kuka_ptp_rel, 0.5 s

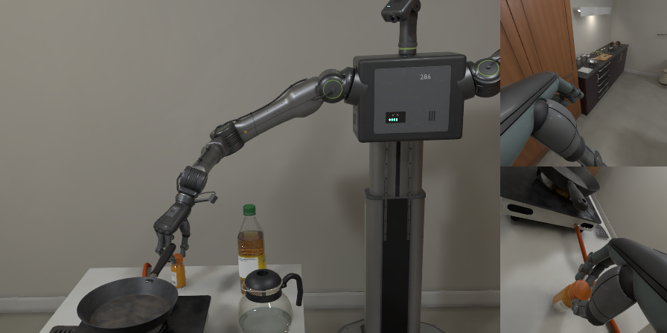R joints -5 65 82 44 -51 38, 489 -785 954, 0 -1 -100, 79 -61 1, 29, tips 17 31 148, 29 77 149, 7 78 148, -12 51 67, -26 50 60. L joints 46 121 138 92 -81 114, 430 418 1534, 49 -24 -84, -62 -77 -14, 114, tips 18 13 147, 25 -124 148, 5 -124 149, -15 -125 145, -33 -123 122. Torso joints 888. Camera 1987 -413 1656, -96 -8 -27, -7 100 -6

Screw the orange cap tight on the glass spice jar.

R: PTP_REL {A1 4.80, A2 -4.36, A3 1.84, A4 -15.09, A5 -18.18, A6 25.77}
R: GRIP(14.8)
L: PTP_REL {A1 -0.17, A2 0.27, A3 -0.03, A4 0.05, A5 0.31, A6 0.00}
